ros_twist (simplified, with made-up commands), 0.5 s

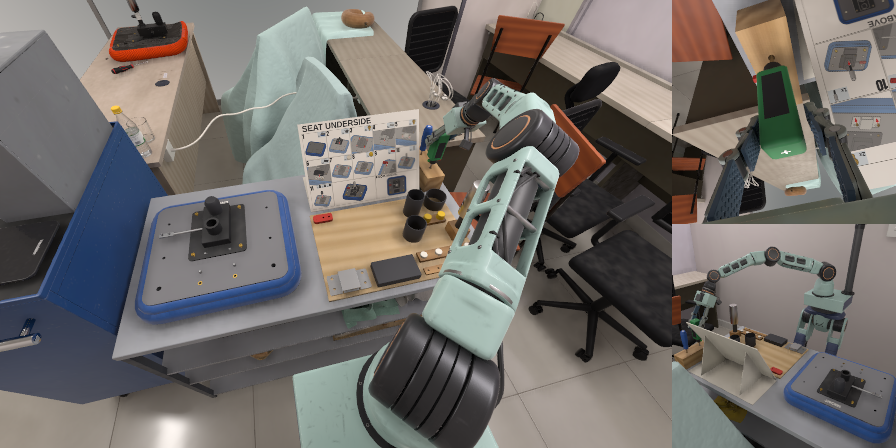R 729 -423 192, 57 0 -82, 0 100 0, 55. Base. Camera -6 118 773, 61 -14 -78, -23 -97 0

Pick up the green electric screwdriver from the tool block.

twist: {linear: {x: 0.000, y: -0.001, z: -0.001}, angular: {x: 0.00, y: 0.00, z: 0.00}}
gripper: {position: 0.032}
cmd_vel: {linear: {x: 0.000, y: 0.000}, angular: {z: 0.000}}
